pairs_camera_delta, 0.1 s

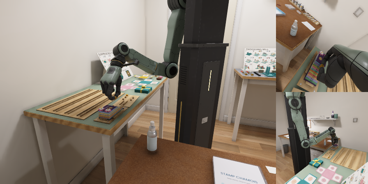R -120 36 796, 0 95 31, -40 29 -87, 2, tips 22 40 128, 25 70 130, 8 53 76, -14 51 67. Base. Camera 342, -1 -95 -30

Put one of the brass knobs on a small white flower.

position x=-17 y=+12 z=-41 rotation rx=-0.8 ry=-7.1 rz=-2.4 grip=-2 thumb thumb_x=+0 thumb_y=+3 thumb_z=-1 index index_x=+0 index_y=-4 index_z=-1 middle middle_x=+0 middle_y=+0 middle_z=+0 ring ring_x=+0 ring_y=+0 ring_z=+0 | base forward=+0 left=+0 turn_left=+0.0
